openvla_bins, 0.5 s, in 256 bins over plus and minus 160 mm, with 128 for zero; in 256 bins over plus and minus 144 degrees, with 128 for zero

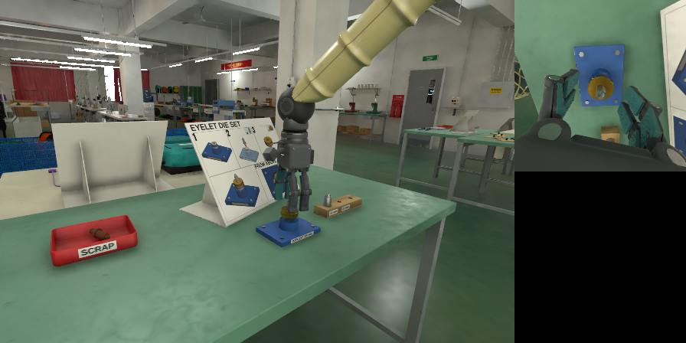R 85 72 694, -2 97 26, -31 -25 92, 74. Base. Camera 334, 3 -97 -26

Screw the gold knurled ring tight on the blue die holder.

142 56 92 128 128 128 255 128 128 128
